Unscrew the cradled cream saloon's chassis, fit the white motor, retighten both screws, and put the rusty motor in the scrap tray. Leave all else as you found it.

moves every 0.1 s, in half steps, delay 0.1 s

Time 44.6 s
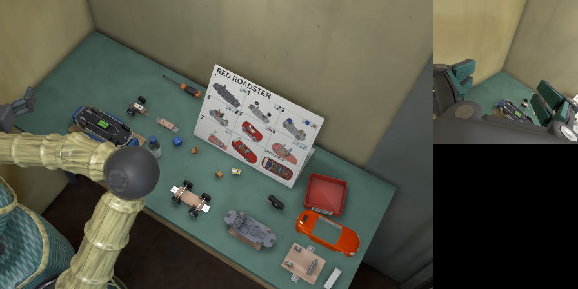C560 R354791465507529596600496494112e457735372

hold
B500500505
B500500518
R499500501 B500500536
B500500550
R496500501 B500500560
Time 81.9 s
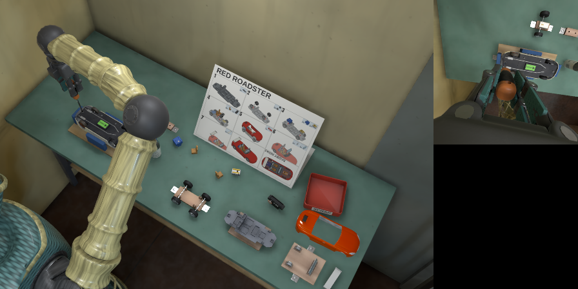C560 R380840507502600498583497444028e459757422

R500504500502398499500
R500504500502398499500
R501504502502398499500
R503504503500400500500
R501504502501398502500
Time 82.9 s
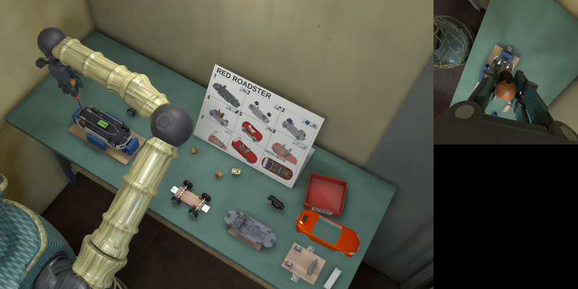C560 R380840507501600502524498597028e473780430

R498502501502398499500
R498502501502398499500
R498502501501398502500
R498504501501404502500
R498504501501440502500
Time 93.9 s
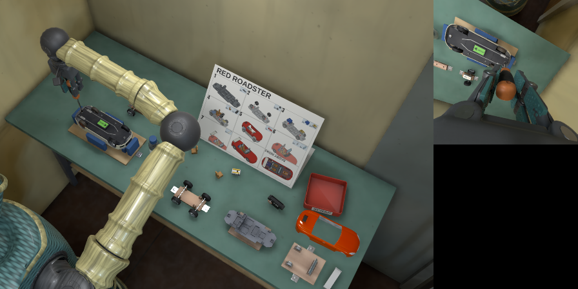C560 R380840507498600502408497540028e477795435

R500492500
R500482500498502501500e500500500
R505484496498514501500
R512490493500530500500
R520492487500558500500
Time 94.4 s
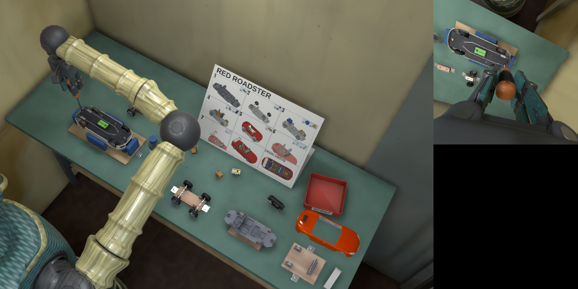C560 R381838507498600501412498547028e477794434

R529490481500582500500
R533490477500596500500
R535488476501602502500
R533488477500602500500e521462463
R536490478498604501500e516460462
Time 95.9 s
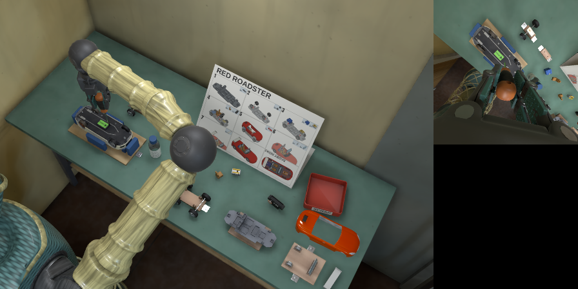C560 R409834488502600500599498484028e488761401

R536506478498602501500
R536506478500604500500
R532506477500600500500
R530506478500590500500
R524504485499568498500
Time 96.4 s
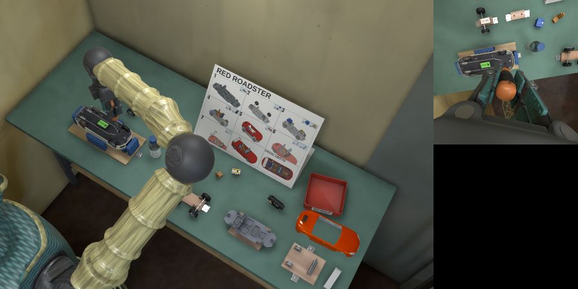C560 R419836482500600498544498410028e487750389

R515500489499544498500
R505500496500522500500
hold
hold
hold
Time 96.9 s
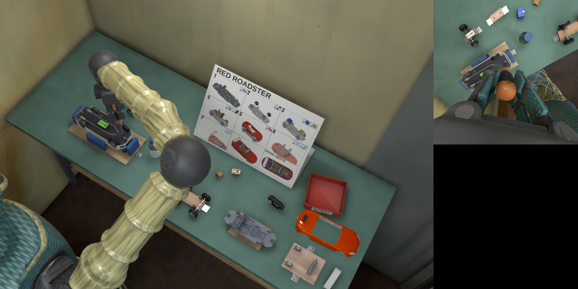C560 R422836480500600498516498401028e485745384

R500500500500484500500
R500504500500464500500
R502510499500438500500e532538514
R499512498500420500500e538546518
R501510497500432500500e531538515
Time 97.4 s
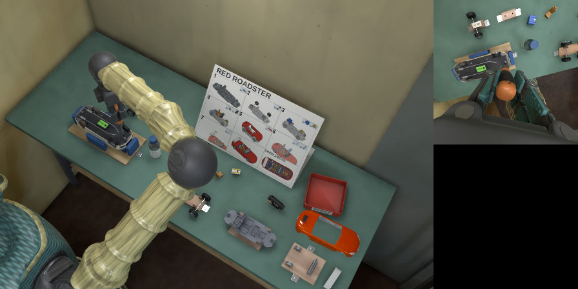C560 R422838480501600498549498413028e489750386

R500508500500454500500
R498510501500476500500
R497514499500488500500
R499510498500468500500
R500506500500440500500
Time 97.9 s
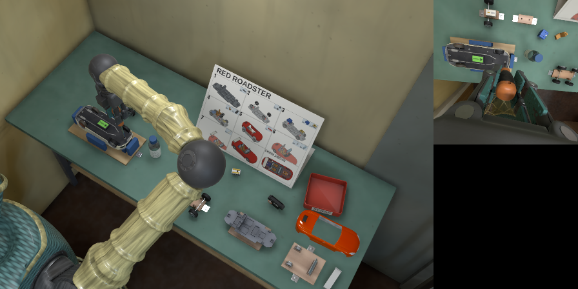C560 R422840479502600498576497435028e494756388

R501504502501416502500
R501504502501400502500
R500504500503396501500
R500504500503394501500
R500504500501394502500e532552512
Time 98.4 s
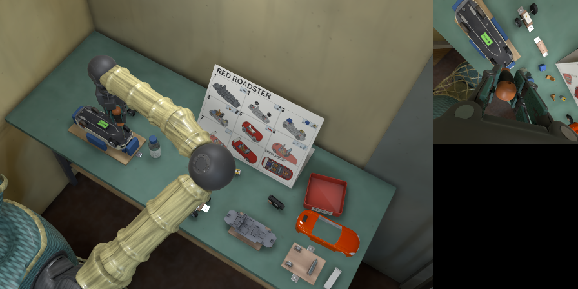C560 R422840479503600500599497516028e500765392

R501504502501394502500
R501504502501394502500
R498504501501392502500
R498504501501392502500
R500504500501394502500e524552509
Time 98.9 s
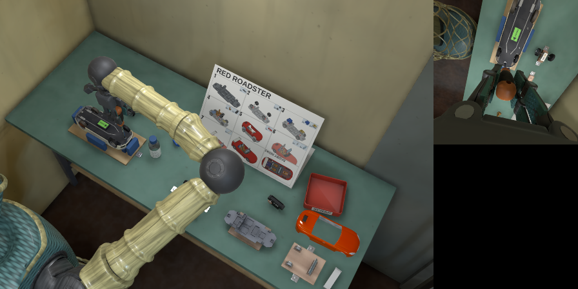C560 R422840479503600502539498592028e506777395

R500504500501396502500
R500504500501398502500
R498504501499398503500
R498504501499398503500
R498504501499398503500e514546511
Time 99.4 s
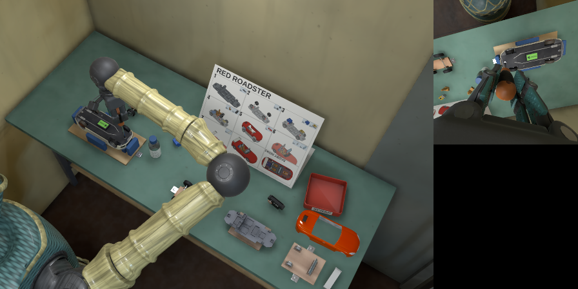C560 R422840479500600502445498583028e511788397

R498504501501398502500
R498504501499398503500
R498504501499400503500
R497504499499424503500
R499504498499466503500e506522504
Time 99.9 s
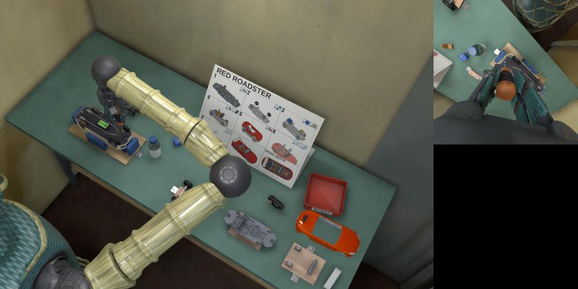C560 R422840480499600501400499505028e513798401

hold
hold
R498502501
R498492501
R497484499499508503500
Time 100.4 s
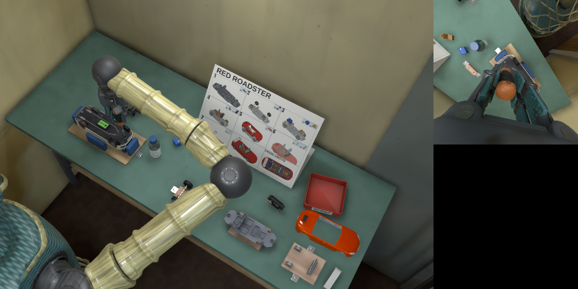C560 R422840480498600501400498496028e513800401

R497484499501544502500
R497490499500582500500
R500496500500598500500e494466487
R500496500500600500500
R500496500500602500500
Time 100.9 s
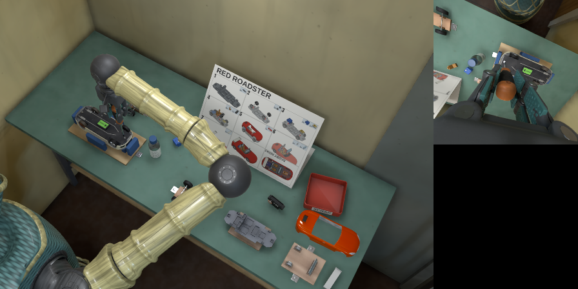C560 R422838479498600502416498554028e512794399

R498496501500604500500
R498498501500606500500e488462488
R500498500501608502500
R500498500499606503500
R497498499498606501500
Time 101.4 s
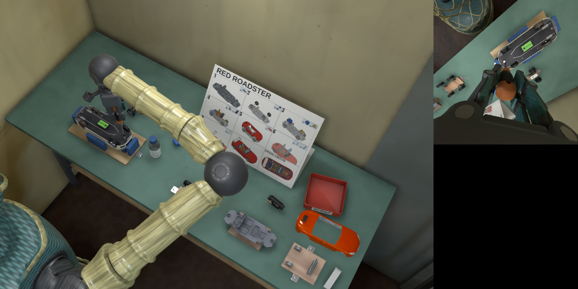C560 R422837480501600503501497600028e509783395

R497500499500608500500e481458491
R497500499500606500500
R500498500500606500500
R500498500500606500500
R497498499500606500500e475458487
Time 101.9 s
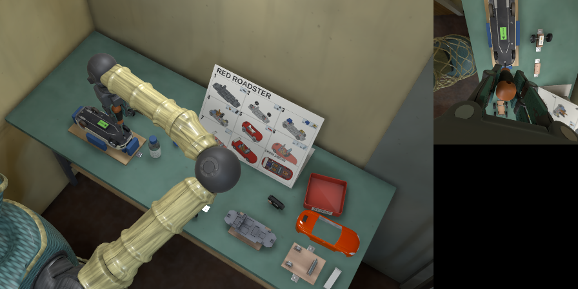C560 R422837479502600501585498552028e503770392

R497498499500606500500
R500498500500606500500
R498498501500606500500
R498500501500606500500
R498500501500606500500e468458486
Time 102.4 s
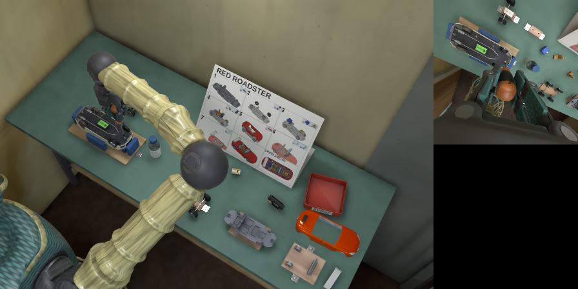C560 R421837479502600498589497455028e495758388

R500498500500606500500
R500498500500606500500
R497498499500606500500
R497498499500602500500
R500498500500570500500
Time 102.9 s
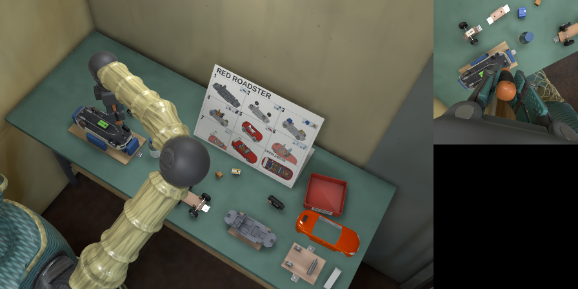C560 R421837479500600497509497400028e484745384

R500500500500528500500
hold
hold
R500504500500496500500
R503512501500494500500
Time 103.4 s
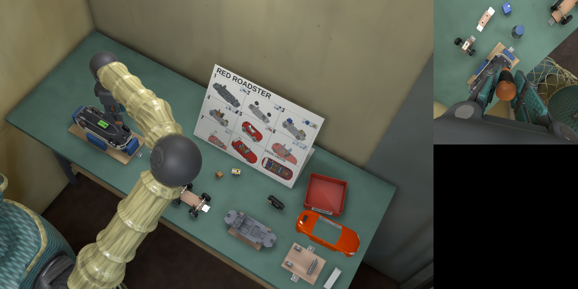C560 R421837479499600498488498401028e480740382

R503516503
R503516501500494500500
R499508498500474500500
R497504499502450499500
R500504500500424500500
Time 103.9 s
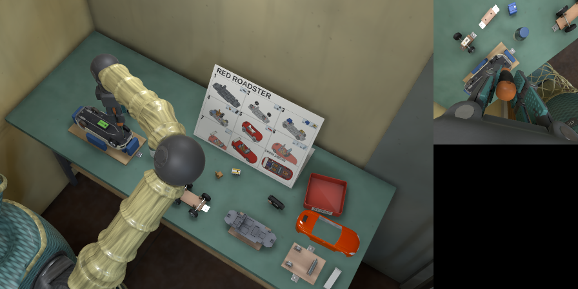C560 R422840479500600498503498400028e482743384

R500502500500406500500
R500502500501400502500
R502502499501398502500
R500502500501398502500
R500502500500398500500e542554517
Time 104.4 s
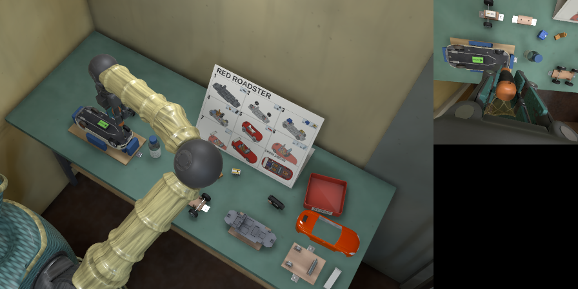C560 R422840480502600498580497440028e492754388

R500502500500398500500
R500504500501398502500
R500504500501396502500
R500502500501396502500
R500502500501398502500
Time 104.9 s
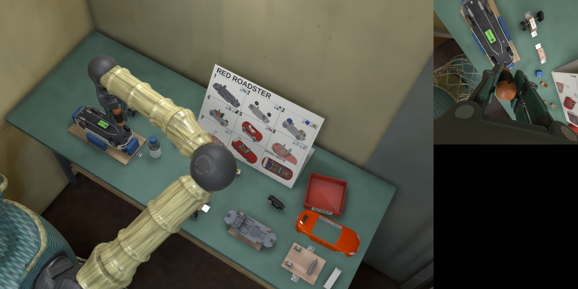C560 R422840479503600500595497532028e501766392

R500502500501398502500
R498502501500396500500
R498504501500398500500e523550512
R498504501501398502500
R501502502501396502500
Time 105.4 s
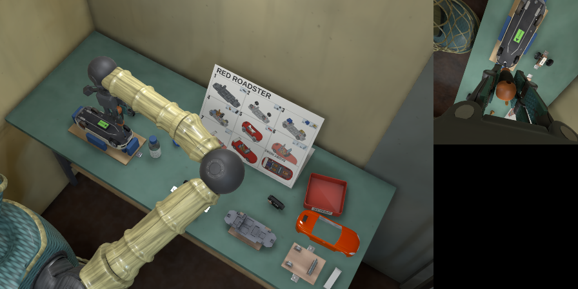C560 R422840479503600502528497596028e506778395

R500504500499398503500
R498502501501398502500
R498502501501396502500
R498504501499396503500e514548516
R498504501499396503500
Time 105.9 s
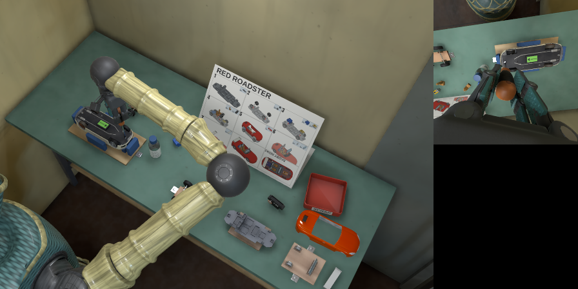C560 R422840480500600502437498577028e511788397

R498502501501404502500
R499502498501440502500
hold
hold
hold
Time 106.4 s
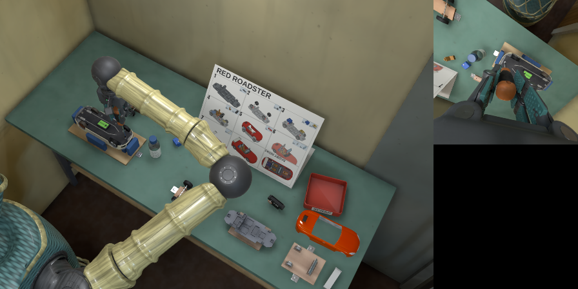C560 R422840480499600502405498532028e512795399

R498492501
R498482501499506503500
R497484499499542503500
R499492498500580500500e493472490
R500496500500598500500e493468488
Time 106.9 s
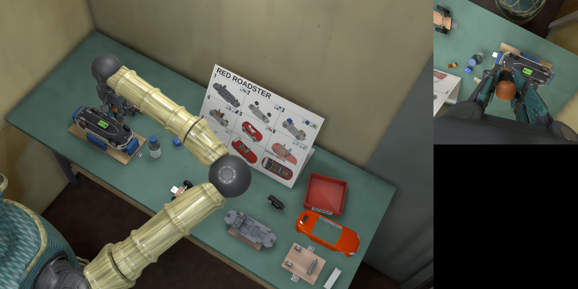C560 R422838480498600502415498553028e512793399

R498496501500600500500
R498494501500604500500
R497496499500606500500
R500498500500606500500e486462489
R500498500501606502500
